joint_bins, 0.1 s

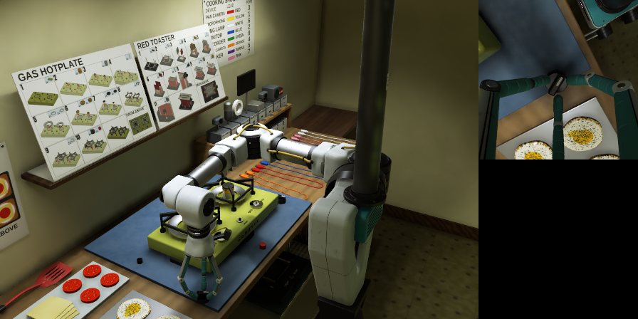R joints 91 13 -94 105 -93 86 153, 373 94 40, 0 0 -100, -48 88 0, 28, tips 0 -20 200, 17 11 199, -18 10 200. Torso joints 342. Base. Camera -216 832 914, 48 -76 -44, -85 -53 -1

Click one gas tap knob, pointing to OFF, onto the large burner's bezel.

128 128 128 128 128 128 128 42 128 128 128 128 128 128 128 128 128 128 128 128 128
